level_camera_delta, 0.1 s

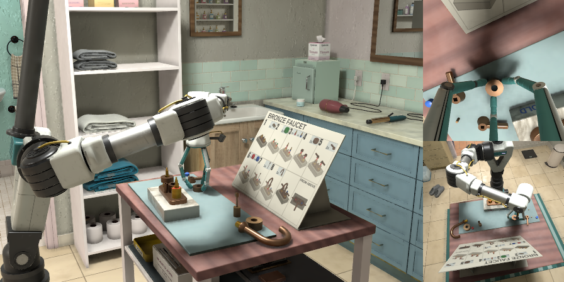R -47 555 1561, 0 100 0, -48 0 -88, 39, tips 0 -23 200, 24 14 199, -24 14 199. Base. Camera 581, 0 25 97, 100 1 0

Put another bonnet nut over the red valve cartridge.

R500500500500500500481t500523491i468481487m533481487 B500500500
